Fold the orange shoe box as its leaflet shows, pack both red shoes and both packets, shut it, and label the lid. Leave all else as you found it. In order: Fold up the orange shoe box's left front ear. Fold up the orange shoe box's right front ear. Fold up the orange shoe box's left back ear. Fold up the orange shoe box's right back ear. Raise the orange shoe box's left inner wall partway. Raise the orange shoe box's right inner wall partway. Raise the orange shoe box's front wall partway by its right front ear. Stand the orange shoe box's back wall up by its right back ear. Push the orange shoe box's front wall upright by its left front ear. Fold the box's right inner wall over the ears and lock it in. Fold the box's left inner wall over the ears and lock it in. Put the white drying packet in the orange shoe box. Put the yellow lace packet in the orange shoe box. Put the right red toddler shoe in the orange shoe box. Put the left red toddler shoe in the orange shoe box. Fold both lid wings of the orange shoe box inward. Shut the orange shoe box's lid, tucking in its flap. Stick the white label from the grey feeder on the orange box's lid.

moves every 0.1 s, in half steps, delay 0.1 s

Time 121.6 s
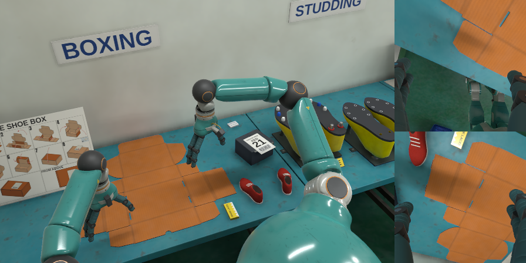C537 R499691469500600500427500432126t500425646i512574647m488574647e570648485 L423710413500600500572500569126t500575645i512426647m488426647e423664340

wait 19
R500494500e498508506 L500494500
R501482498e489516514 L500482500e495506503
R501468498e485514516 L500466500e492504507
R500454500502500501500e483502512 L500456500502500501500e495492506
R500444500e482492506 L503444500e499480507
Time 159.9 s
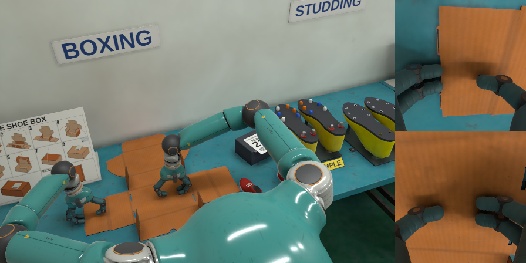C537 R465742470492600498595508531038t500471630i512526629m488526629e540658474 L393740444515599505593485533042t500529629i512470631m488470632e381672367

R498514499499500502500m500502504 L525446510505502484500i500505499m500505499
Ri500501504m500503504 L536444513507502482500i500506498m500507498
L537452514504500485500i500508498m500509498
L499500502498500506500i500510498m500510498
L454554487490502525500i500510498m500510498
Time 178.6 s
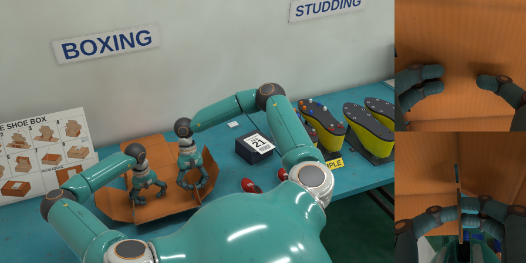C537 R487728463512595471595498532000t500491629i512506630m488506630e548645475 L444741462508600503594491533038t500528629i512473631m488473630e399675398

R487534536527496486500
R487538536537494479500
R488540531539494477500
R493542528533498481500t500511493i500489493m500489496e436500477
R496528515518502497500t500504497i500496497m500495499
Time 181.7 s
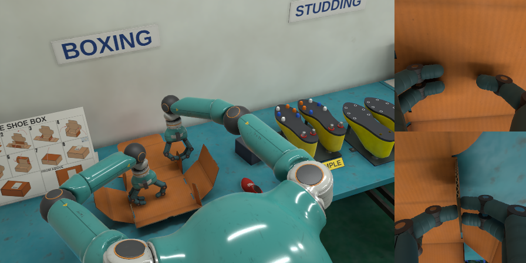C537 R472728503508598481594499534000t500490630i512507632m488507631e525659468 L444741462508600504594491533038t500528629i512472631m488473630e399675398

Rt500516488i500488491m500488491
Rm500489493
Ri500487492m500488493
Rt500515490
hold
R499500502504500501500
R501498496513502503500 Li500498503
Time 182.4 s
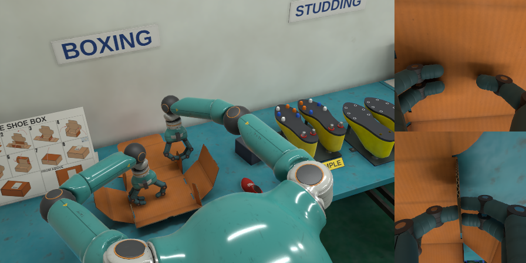C537 R472728503507598482594499535000t500492629i512506631m488507630e525658469 L444741462508600504594491533038t500528629i512473631m488473630e399675398

R505496491521502506500
R506494487525500510500e562442519
R507496482533500513500
R509496476539500516500
R510498472540500514500
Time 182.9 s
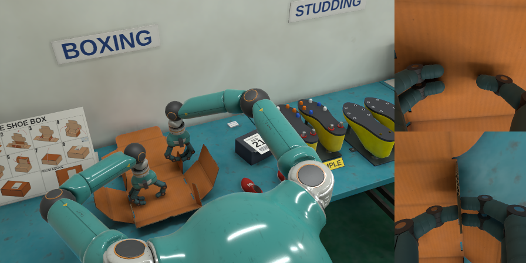C537 R474727500497600510594499535000t500492629i512506631m488507630e542643473 L444741462508600503594491533038t500528629i512473631m488473630e399675398

R509502469540500514500
R508506468540500514500 Lm500491504
R509510469539500516500
R511514470537500514500
R509520469532500511500
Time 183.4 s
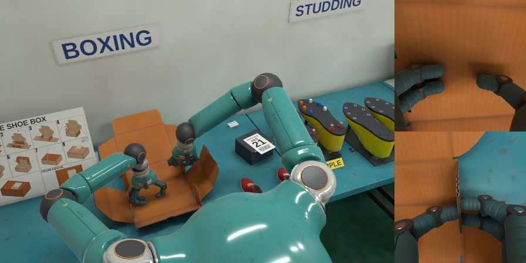C537 R476726493483586548594500534000t500492629i512506631m488507630e546632470 L444741462508600504594491533038t500528629i512473631m488473630e399675398

R509526466516502500500
R511532468496506486500e465506493
R511540468485512470500 Lm500491505
R511544470483514461500
R512552469481514459500m500487490
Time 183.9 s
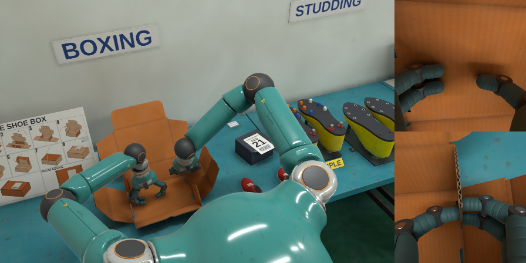C537 R478730486499588547595486527000t500492628i512507629m488507631e536632467 L444742462508600504594491534037t500528629i512475630m488472630e399674398

R512554472483510463500 L497514500t500495500i500503502m500501503
R506534489489504476500 L494488501i500505500m500504501
R504524495491502485500 L493454497m500505501
L498414486507500495500t500497500m500506499
Ri500485497m500485489 L504394470515500491500m500505499
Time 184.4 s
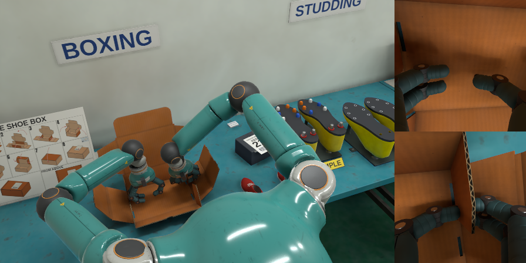C537 R480735482516590540594474523000t500492629i512509627m488508632e529637466 L443732460510599505594489533028t500523630i512480631m488477631e397670396

L508396448527500483500t500500499m500501499
L509412431535500479500t500499499i500503499m500503499
L498440416531500481500t500499500i500501500m500501500
L489464417518500487500t500498499i500502499m500503499
L492486450508500493500t500499500i500499500m500500501
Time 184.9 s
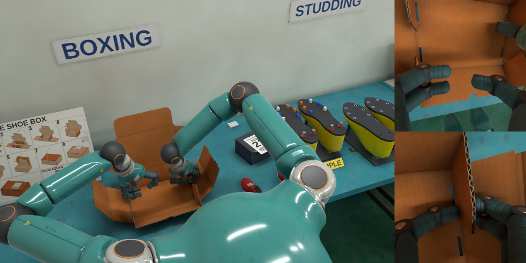C537 R480735482516590540593473524000t500492629i512509628m488507633e529637466 L444711441523592530591468528023t500521629i512482630m488481630e382662369

L497498485
Rt500515489i500486496m500485487 Lt500500501
hold
hold
hold
L498502503
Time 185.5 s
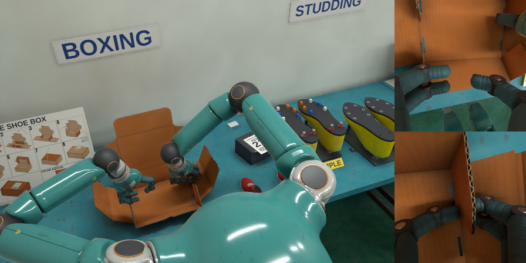C537 R480735482516590540593473524000t500492629i512509627m488507633e529637466 L444711440524592530590467528024t500521629i512481630m488480631e381661367

L496504505
hold
hold
L502504501
L499516502501502498500
R503516500i500486497m500484486 L496530502501504498500
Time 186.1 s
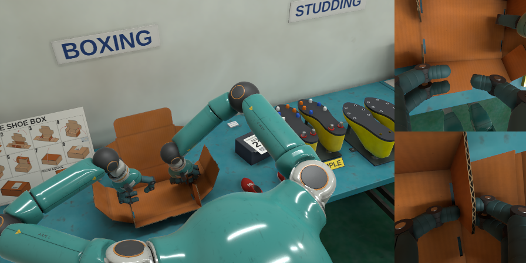C537 R480735482516590540593473524000t500492629i512509627m488507633e529637466 L444711441524592530590467528024t500521629i512481630m488480631e381662366

R503518500 L495528503
R503518500 L495520509497500500500
R503518500 L490512522496500499500e505500517
R503518500 L485512534493500497500m500498500
L482514545491500495500m500497501
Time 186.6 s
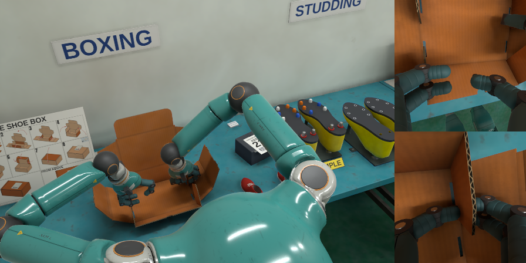C537 R480736482516590540593473524000t500492628i512509628m488507633e529638466 L441716444525593528591467527022t500521629i512481630m488483629e382664369

R502514501 L480520551491500495500m500496502
L481526549491500495500m500496502
Rt500514490i500487498m500484485 L482530545491500495500m500495502
L484530536491500495500m500495502
L489526527493500497500
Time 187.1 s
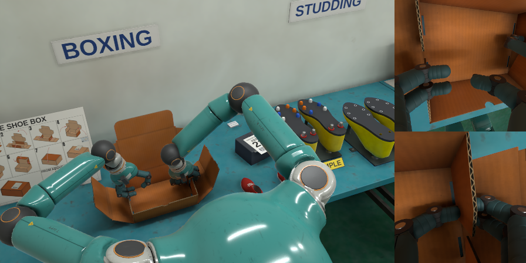C537 R480737482516590540593473524000t500492628i512509628m488507633e529638466 L436721456528594520590467530023t500521630i512481630m488481630e386668379

L495520516m500496503
Rt500511493i500490499m500488491 L497516510498500499500
R502508501t500504498i500496500m500495497 L497514507
R502502501495498496500t500499500i500499500m500501500 L498514506
R502496501493498505500t500498500i500501500m500502500 L498512503m500499501
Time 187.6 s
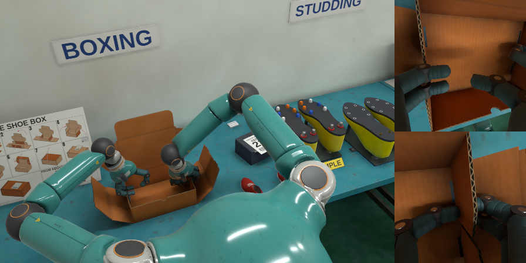C537 R480737482516591539593473524000t500491628i512509629m488508633e529638466 L435723459529594518589467530025t500521629i512481630m488479632e387669382

R503484500491496518500t500497500i500503500m500503500
R508452493490492528500t500496500i500504500m500505500e578458514 Li500498501e498504496
R517418488489488532500t500490501i500511501m500512499e603440508 Lm500499500
R530404485481492523500i500508501m500510498e613444503 Li500498502m500500499
R543406488474496510500i500506501 Li500498502
